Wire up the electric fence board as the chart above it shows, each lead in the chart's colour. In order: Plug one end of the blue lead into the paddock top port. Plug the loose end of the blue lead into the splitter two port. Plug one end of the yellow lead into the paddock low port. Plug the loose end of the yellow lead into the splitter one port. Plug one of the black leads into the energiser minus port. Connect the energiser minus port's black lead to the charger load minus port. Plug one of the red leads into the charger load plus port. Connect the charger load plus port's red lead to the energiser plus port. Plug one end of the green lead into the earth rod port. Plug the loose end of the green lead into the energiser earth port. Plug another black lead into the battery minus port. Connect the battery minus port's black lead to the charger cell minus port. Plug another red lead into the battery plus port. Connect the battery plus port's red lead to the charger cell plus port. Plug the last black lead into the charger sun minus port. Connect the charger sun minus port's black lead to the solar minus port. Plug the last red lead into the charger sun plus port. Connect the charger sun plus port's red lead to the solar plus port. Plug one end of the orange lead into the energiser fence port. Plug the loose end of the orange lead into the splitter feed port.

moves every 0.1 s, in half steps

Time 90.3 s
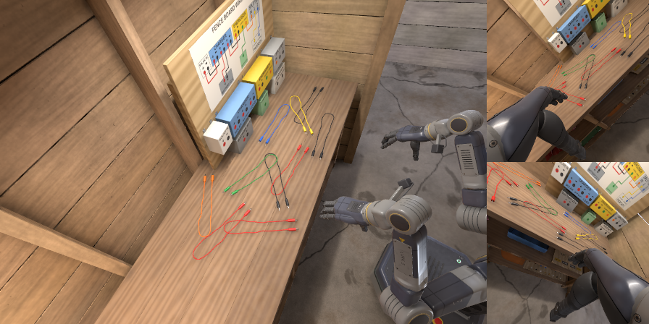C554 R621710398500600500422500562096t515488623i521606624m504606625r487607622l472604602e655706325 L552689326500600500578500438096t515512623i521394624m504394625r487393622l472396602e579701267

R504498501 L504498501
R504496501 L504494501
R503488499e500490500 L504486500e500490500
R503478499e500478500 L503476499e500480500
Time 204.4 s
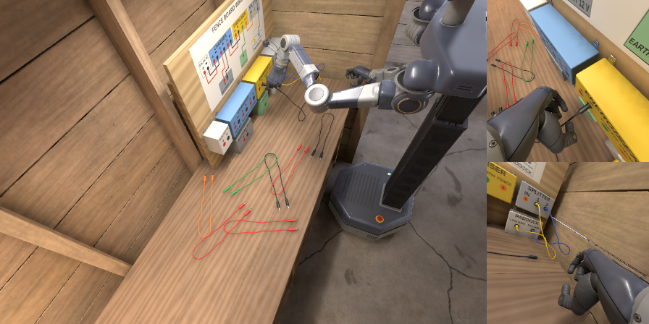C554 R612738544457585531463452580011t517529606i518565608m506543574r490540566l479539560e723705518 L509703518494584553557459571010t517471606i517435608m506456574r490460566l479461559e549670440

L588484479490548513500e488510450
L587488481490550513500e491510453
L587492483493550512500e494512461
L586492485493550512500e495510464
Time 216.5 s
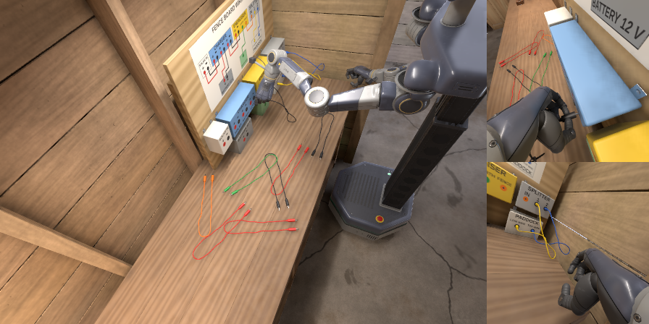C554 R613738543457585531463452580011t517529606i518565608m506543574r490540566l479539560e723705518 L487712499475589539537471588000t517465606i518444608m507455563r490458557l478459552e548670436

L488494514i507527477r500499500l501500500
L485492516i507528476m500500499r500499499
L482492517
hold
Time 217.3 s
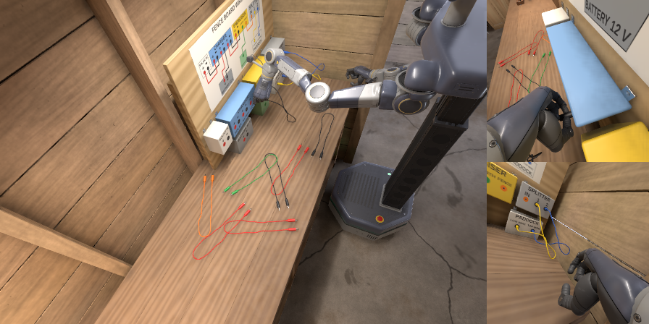C554 R613738543456585531463452580011t517529606i518565608m506543574r490540566l479539560e723705518 L485711501476589539536471589000t515461605i518440609m507455563r490457556l478459551e549668440

L505500493
L508500490
L511500489
hold
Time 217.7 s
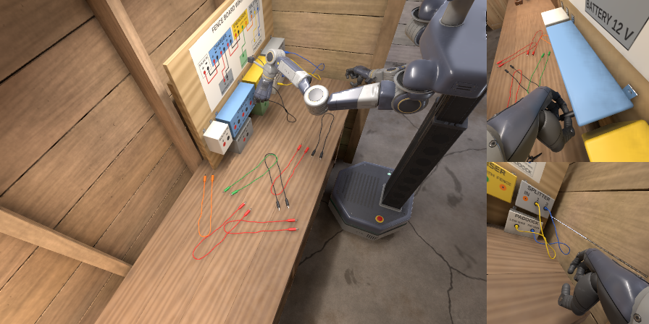C554 R612738544457585531463452580011t517529606i518565608m506543574r490540566l479539560e723705518 L485712500475588540538471588000t518462606i518441609m507455563r490457556l478459551e548670437

L508500490
hold
Lt503474478l500499499
hold
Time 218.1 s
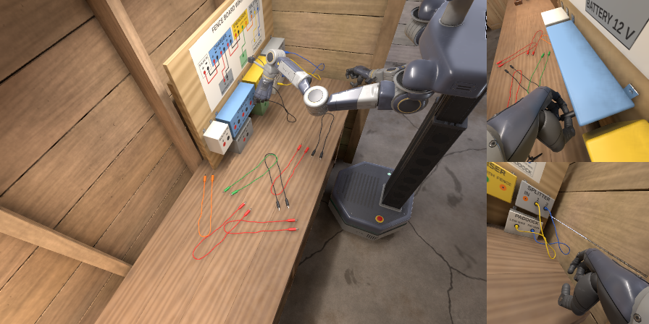C554 R612738544457585531463452580011t517529606i518565608m506543574r490540566l479539560e723705518 L486712500475588540538471588000t518462606i518441609m507455563r490457556l478458551e548670437

hold
hold
hold
hold
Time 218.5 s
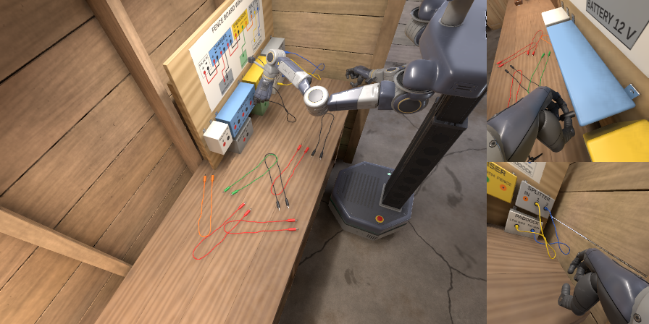C554 R612738544457585531463452580011t517529606i518565608m506543574r490540566l479539560e723705518 L486712500475588540538471588000t518462606i518441609m507455563r490457556l478458551e548670437

L503498497500500500500
hold
hold
hold
hold
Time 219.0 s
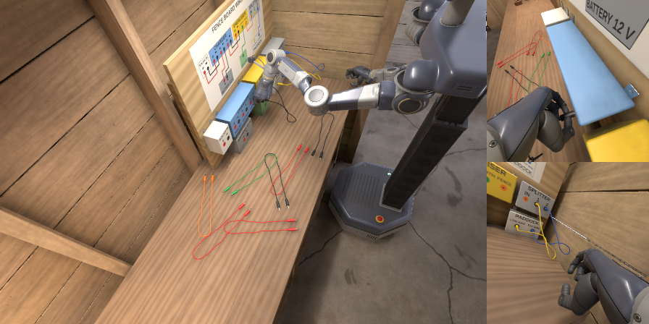C554 R612738544457585531463452580011t517529606i518565608m506543574r490540566l479539560e723705518 L486712500476588540538471588000t517462606i518441609m507455563r490457556l478458551e548670437

L503498499500500500500
hold
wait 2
Lt502482487i504522486
Lt500495497i501506497
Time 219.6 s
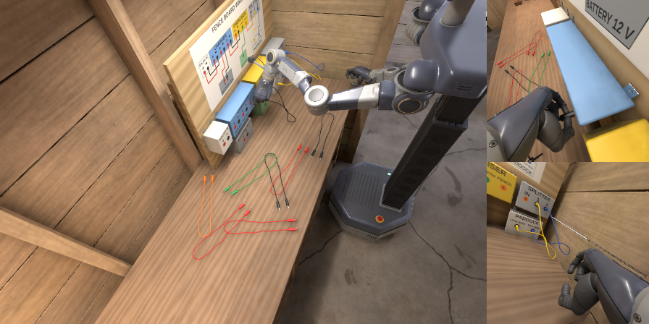C554 R612738543457585531463452580011t517529606i518565608m506543574r490540566l479539560e723705518 L486712500476589540538471588000t517462606i519441609m507455563r490457556l478458551e548670437

Lt500501500i500499500
L503498499t500502500i499497500
Lt500503500i499496500
Lt500506500i499496500m500500501r500500501l500501501
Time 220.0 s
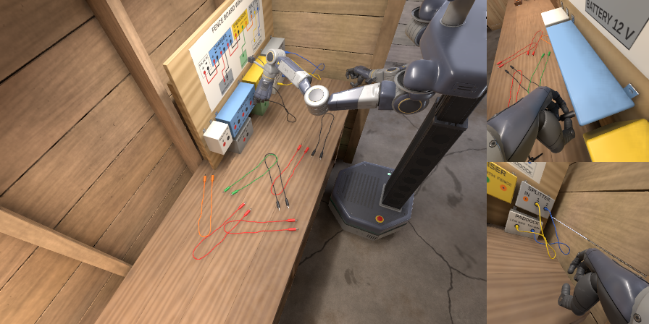C554 R613738543457585531463452580011t517529606i518565608m506543574r490540566l479539560e723705518 L486712500476588540538471588003t517465606i518437609m507455563r490457556l478458551e548670437

Lt500508500i499494499m500501505r500502504l500502503
Lt501506501i500498499m500502507r500501503l501503504
Lt501503500m500502508r500502506l500501504
Lm500500506r500501505l500501503
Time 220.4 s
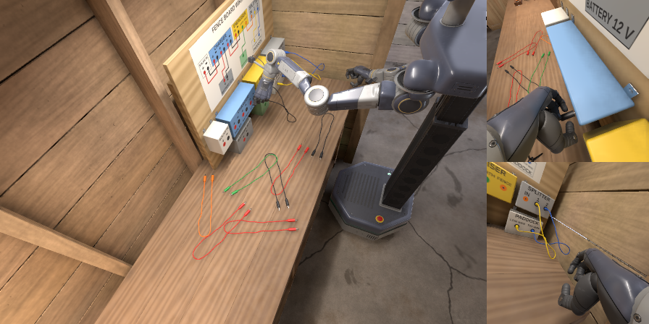C554 R612738544457585531463452580011t517529606i518565608m506543574r490540566l479539560e723705518 L486712500476588540538471588010t517471606i517434608m507458571r490459561l478460555e548670437

L501496496m500499504r500500504l500500502
L503492493r500500502l501500502
L504484489m500500502r500500502
L508476486l500500502
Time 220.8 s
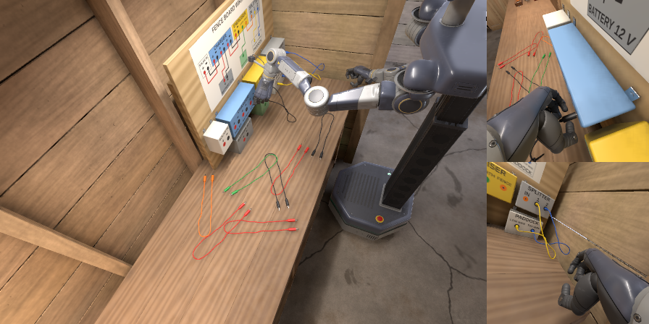C554 R612738544457585531463452580011t517529606i518565608m506543574r490540566l479539560e723705518 L486710499476588540538471588011t518471606i517434608m507457574r490459565l479460557e548669436

L516468481500504500500r500500502l500500502
L532466474499510502500
L546468460497520501500
L557474443495534502500e492512408
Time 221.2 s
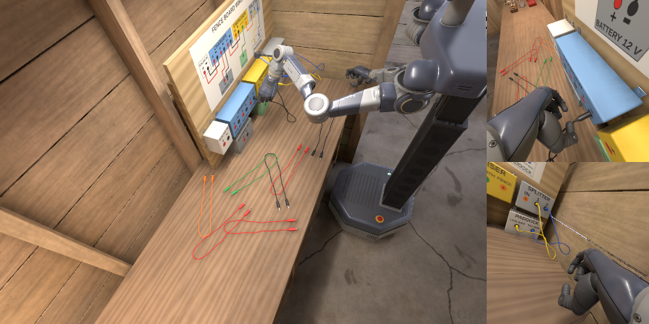C554 R612738544457585531463452580011t517529606i518565608m506543574r490540566l479539560e723705518 L494703492479589541548473583010t518471606i517434608m507457574r490459566l478460559e546670427

L565482429494544504500e498516387
L567488426495548507500e509520383
L566492427495550507500e519522389
L564494431495552507500e528520393
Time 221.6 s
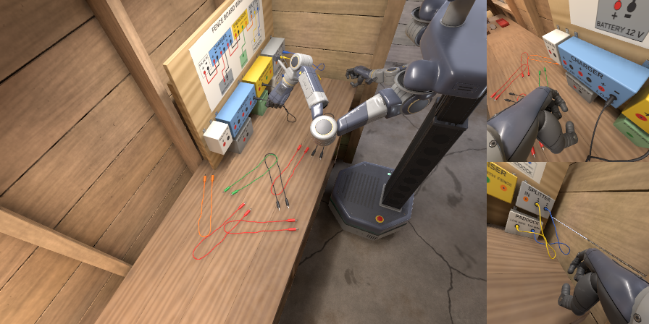C554 R613738543457585531463452580011t517529606i518565608m506543574r490540566l479539560e723705518 L508700477490589543576479562010t518471606i517434608m507457574r490459566l478460559e548674402

L562498432495552507500e538522395
L556508436497550507500e549524395
L548520440497550507500
L540536445499550508500
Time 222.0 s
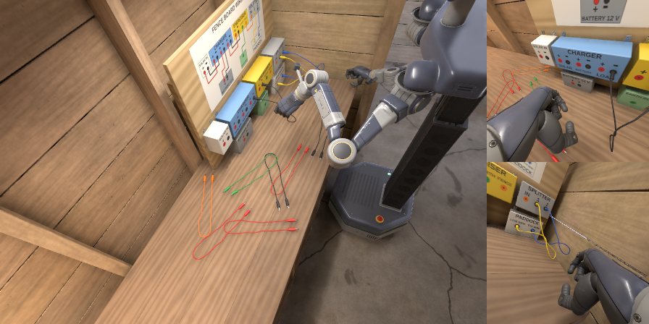C554 R613738543457585531463452580011t517529606i518565608m506543574r490540566l479539560e723705518 L520703463501590543595485529010t518471606i517434608m507457574r490459566l478460559e558679379

L529552449499550508500
L521566454501550509500e594550428
L516576459501550509500e596544439
L514580460503550508500e592538453
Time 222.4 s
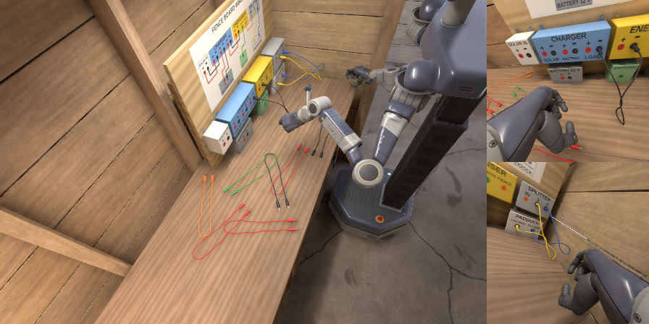C554 R612738543457585531463452580011t517529606i518565608m506543574r490540566l479539560e723706518 L525719454511590541599491492010t518471606i517434608m507457574r490459566l478460559e578690364

L514582460503550508500e584528463
L512584460503548510500e572518471
L511582461503546508500
L511578468503542508500
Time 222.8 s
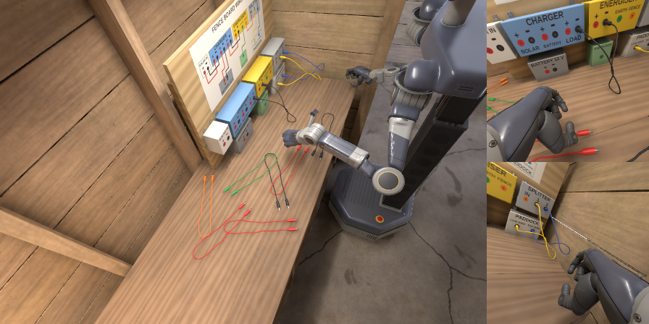C554 R613738543457585531463452580011t517529606i518565608m506543574r490540566l479539560e723705518 L527737445520590539591497458010t518471606i517434608m507457574r490459566l478460559e594695357

L509570478504532506500
L505552487501518503500
L503534497499508502500
L502518501
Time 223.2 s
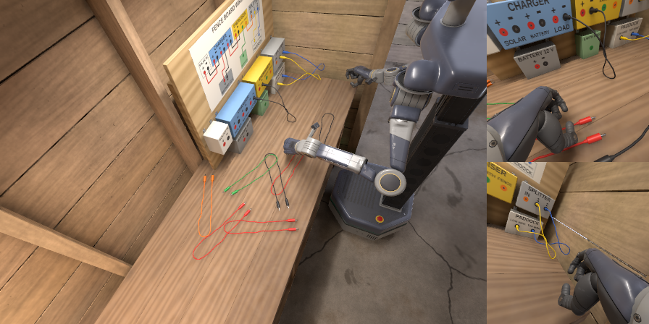C554 R612738543457585531463452580011t517529606i518565608m506543574r490540566l479539560e723705518 L528747443523590538585500448010t518471606i517434608m507457574r490459566l478460559e597699359

hold
hold
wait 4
L504498500
hold
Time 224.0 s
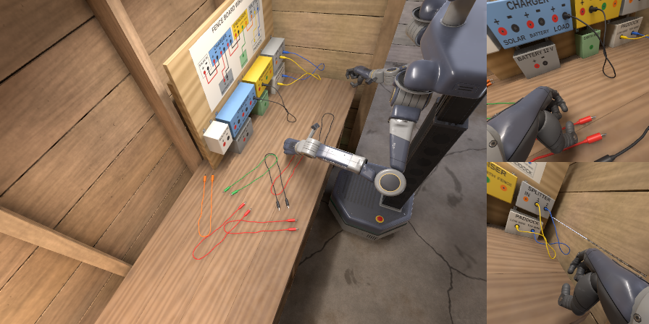C554 R612738543457585531463452580011t517529606i518565608m506543574r490540566l479539560e723705518 L528747443523590537585500448010t518471606i517434608m507457574r490459566l478460559e598699359

hold
hold
L510514517500502500500
L520530532e496512511
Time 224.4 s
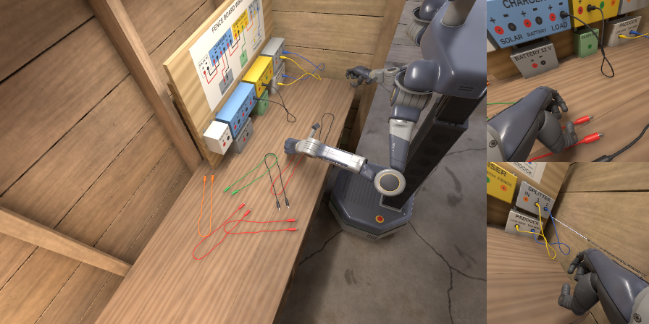C554 R612738543457585531463452580011t517529606i518565608m506543574r490540566l479539560e723705518 L530750445523590537585500447010t518471606i517434608m507457574r490459566l478460559e598700359

L523532535500504500500
L519526527
L511522515
L505518504
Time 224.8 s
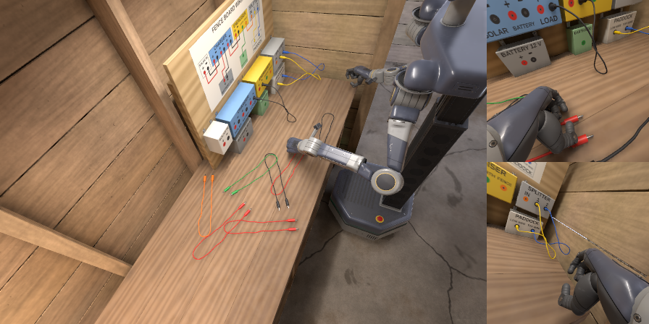C554 R612738543457585531463452580011t517529606i518565608m506543574r490540566l479539560e723705518 L532755450524590537584500446010t518471606i517434608m507457574r490459566l478460559e597703362

L497514503
L491512505
L491510507
L493510508
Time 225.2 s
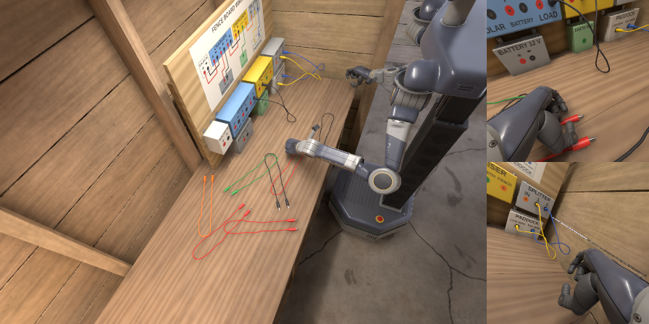C554 R612738543457585531463452580011t517529606i518565608m506543574r490540566l479539560e723705518 L530758451524590537584500446010t518471606i517434608m507457574r490459566l478460559e596704363

L493512506
L497510503
L497502501
hold
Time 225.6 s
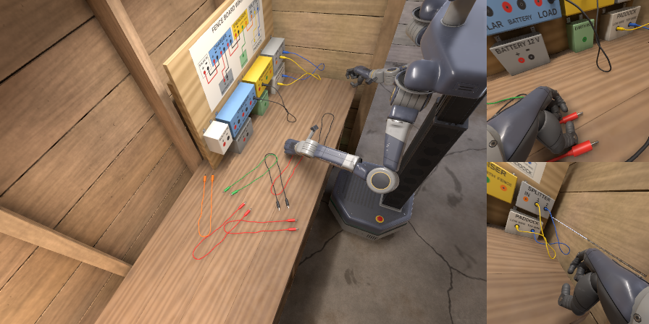C554 R613738543457585531463452580011t517529606i518565608m506543574r490540566l479539560e723705518 L530759452524590537584500446010t518472606i518435607m507457574r490459566l478460559e595705365

hold
Lt499499501
Lt499496500i500504500
Lt499495500
Lt500495500i501505500
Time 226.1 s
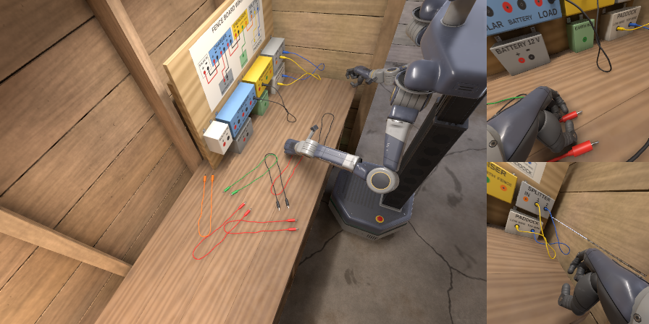C554 R613738543457585531463452580011t517529606i518565608m506543574r490540566l479539560e723705518 L529759452524590537584500446005t518468606i518439608m507457574r490459566l478460559e595705365

Li501505500
Li501505500
Li500502500
Lt500499498i500503498m500500499r500500499
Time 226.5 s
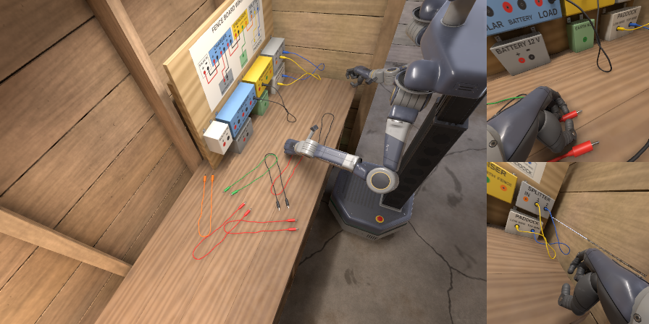C554 R613738543457585531463452580011t517529606i518565608m506543574r490540566l479539560e723705518 L529759452524590537584500446002t518467606i519442608m507457574r490459566l478460559e595705365

Lt500494496i501506496m500500497r500500497l500500498
Lt500492495i501508495l501500497
Lt500496498i501504498m500500497r500500497
Lt500497499m500500497r500500497l501499498
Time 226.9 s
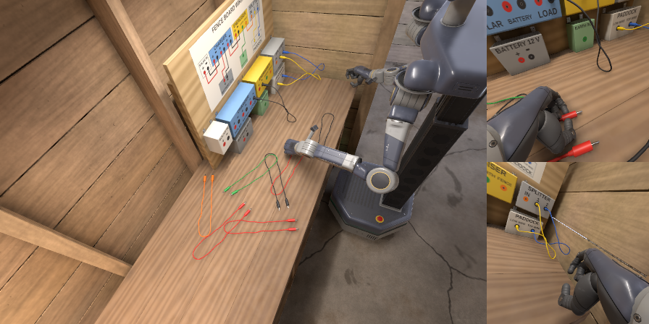C554 R612738543457585531463452580011t517529606i518565608m506543574r490540566l479539560e723705518 L529760452524590537584500446001t518465605i519443607m507457571r490459563l479460556e595705365

Li501504499m500500497l500500498
Lm500500497r500500497l500500498
L502498501m500500497l500500498
L502496501500498500500m500500497r499500497l500499498
